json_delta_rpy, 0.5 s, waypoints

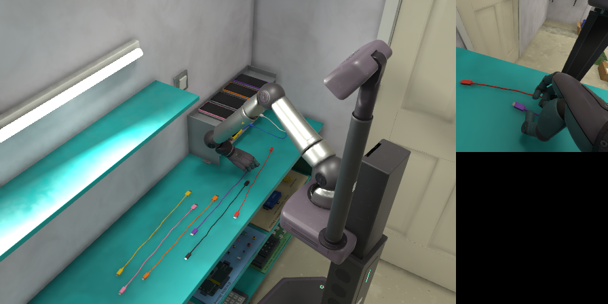R 506 -108 836, 10 -49 -87, -98 -20 0, 12, tips 17 27 106, 17 66 107, 7 43 74, -10 40 66, -21 39 60. Base. Camera -438 1069 2165, 52 -57 -64, -73 -68 1

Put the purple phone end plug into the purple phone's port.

{"arm": {"position": {"x": -1.0, "y": -25.4, "z": -37.2}, "grip": 0.11, "thumb": {"thumb_x": 0.0, "thumb_y": 1.4, "thumb_z": 0.1}, "index": {"index_x": -0.5, "index_y": -0.8, "index_z": 0.6}, "middle": {"middle_x": 0.0, "middle_y": 0.0, "middle_z": -0.9}, "ring": {"ring_x": -0.1, "ring_y": 0.1, "ring_z": -0.5}, "little": {"little_x": -0.2, "little_y": 0.1, "little_z": -0.7}}}
